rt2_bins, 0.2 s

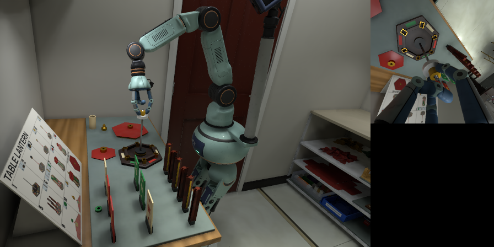R 429 71 240, -7 37 -93, -18 91 37, 28, tips 0 28 103, 16 7 149, -18 7 150. Base. Camera 663 1006 626, -40 -82 -40, -92 38 13

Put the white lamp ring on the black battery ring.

0 128 127 124 164 135 129 232 128 128 128 128 128 128 128 128 128 128 128 128
